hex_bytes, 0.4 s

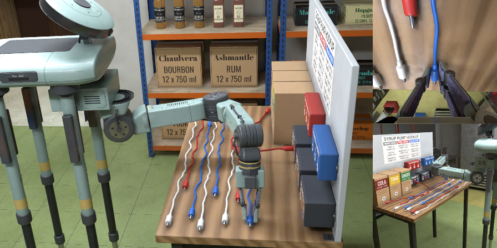R 146 865 1181, -2 98 -21, 100 0 -9, 17. Base. Camera 889, -2 42 91, 100 5 0

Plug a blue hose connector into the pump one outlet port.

7EA80F7A77F48007C9FFF800800800
